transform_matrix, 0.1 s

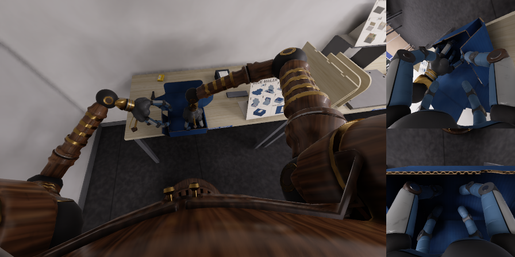R 583 -80 21, 0 0 -100, 72 69 0, 60, tips 0 -39 179, 40 1 179, 0 41 179, -40 -3 179. L 549 91 201, 5 -74 -68, -17 66 -73, 95, tips 0 57 179, 58 0 179, 0 -58 179, -58 0 179. Base. Camera 98 -8 811, 49 -7 -87, -15 -99 0
right matrix: -0.691 0.723 0.002 0.583 0.723 0.691 0.001 -0.080 0.000 0.002 -1.000 0.021; gripper: 0.060; thumb: 0.000 -0.039 0.179; index: 0.040 0.001 0.179; middle: 0.000 0.041 0.179; ring: -0.040 -0.003 0.179
left matrix: -0.984 -0.170 0.055 0.549 -0.155 0.660 -0.735 0.091 0.089 -0.732 -0.676 0.201; gripper: 0.095; thumb: 0.000 0.057 0.179; index: 0.058 0.000 0.179; middle: 0.000 -0.058 0.179; ring: -0.058 0.000 0.179
base: 0.000 0.000 0.000

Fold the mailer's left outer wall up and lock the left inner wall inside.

right matrix: -0.693 0.721 0.000 0.583 0.721 0.693 -0.002 -0.081 -0.001 -0.002 -1.000 0.006; gripper: 0.065; index: 0.041 0.001 0.180; middle: 0.002 0.047 0.182; ring: -0.045 0.004 0.181
left matrix: -0.959 -0.278 0.062 0.553 -0.226 0.611 -0.759 0.145 0.173 -0.741 -0.648 0.203; gripper: 0.073; thumb: 0.000 0.045 0.179; index: 0.045 0.000 0.179; middle: 0.000 -0.045 0.179; ring: -0.045 0.000 0.179
